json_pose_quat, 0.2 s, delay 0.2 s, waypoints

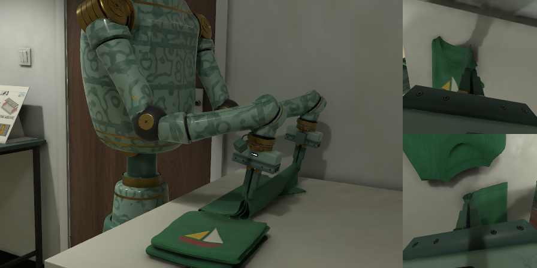R 436 -143 856, -18 0 -98, -98 -1 18, 4. L 432 284 855, -19 1 -98, 98 1 -19, 4. Base. Camera 839 -1151 1165, -47 87 -15, 88 48 3
{"right": {"position": [0.436, -0.143, 0.856], "rotation": [0.066, 0.707, -0.701, -0.065], "gripper": 0.004}, "left": {"position": [0.432, 0.284, 0.855], "rotation": [0.068, -0.701, -0.707, 0.064], "gripper": 0.004}, "base": [0.000, 0.000, 0.000]}

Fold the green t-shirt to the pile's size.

{"right": {"position": [0.436, -0.143, 0.855], "rotation": [0.067, 0.707, -0.701, -0.067], "gripper": 0.005}, "left": {"rotation": [0.072, -0.702, -0.706, 0.065], "gripper": 0.000}}
